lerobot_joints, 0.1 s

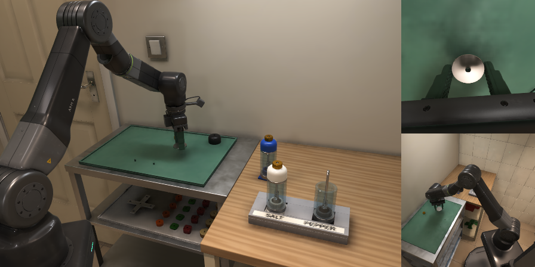R joints -54 53 70 0 58 49, 458 441 56, 0 0 -100, 10 -100 0, 49. Torso joints 475. Base. Camera 364 -651 603, 14 89 -43, 98 -19 -7
{"j1.pos": -54.1, "j2.pos": 52.6, "j3.pos": 69.6, "j4.pos": 0.2, "j5.pos": 57.8, "j6.pos": 48.5, "grip.pos": 44, "t1.pos": 474.8, "forward.pos": 0.0, "left.pos": 0.0, "turn_left.pos": 0.0}

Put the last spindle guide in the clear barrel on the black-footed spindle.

{"j1.pos": -50.2, "j2.pos": 49.2, "j3.pos": 70.8, "j4.pos": 0.1, "j5.pos": 60.1, "j6.pos": 44.6, "grip.pos": 35, "t1.pos": 474.8, "forward.pos": -0.2, "left.pos": 0.0, "turn_left.pos": 0.0}
